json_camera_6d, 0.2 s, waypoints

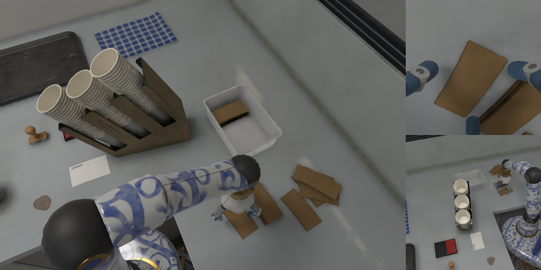R 90 210 784, 2 52 85, 81 -51 29, 83, tips 0 -50 147, 42 25 147, -43 24 146. Base. Camera 831, -3 -52 -86
{"arm": {"position": [0.090, 0.210, 0.784], "rotation": [-0.589, -0.683, 0.432, 0.808, -0.512, 0.293], "gripper": 0.083, "thumb": [0.000, -0.050, 0.147], "index": [0.042, 0.025, 0.147], "middle": [-0.043, 0.024, 0.146]}, "base": [0.000, 0.000, 0.000]}

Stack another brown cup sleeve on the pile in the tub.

{"arm": {"position": [0.113, 0.228, 0.805], "rotation": [-0.596, -0.678, 0.430, 0.803, -0.518, 0.295], "gripper": 0.084, "thumb": [0.000, -0.050, 0.147], "index": [0.043, 0.025, 0.147], "middle": [-0.044, 0.025, 0.146]}, "base": [0.000, 0.000, 0.000]}
